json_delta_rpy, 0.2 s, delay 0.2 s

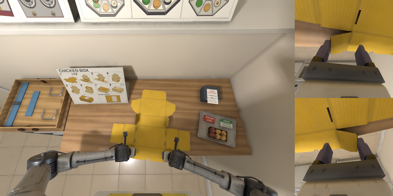R 142 -140 53, 1 5 -100, -10 -99 -5, 71. L 170 120 53, 0 -5 -100, -10 -99 5, 71. Base. Head 0 69. Camera 216 0 886, 36 0 -93, 0 -100 0

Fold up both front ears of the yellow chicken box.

{"right": {"position": {"x": 0.1, "y": 0.8, "z": 7.2}, "rotation": {"roll": 1.0, "pitch": 0.1, "yaw": 0.0}, "grip": 0.33}, "left": {"position": {"x": -0.2, "y": -0.1, "z": 7.3}, "rotation": {"roll": -0.9, "pitch": -0.1, "yaw": 0.0}, "grip": 0.33}}
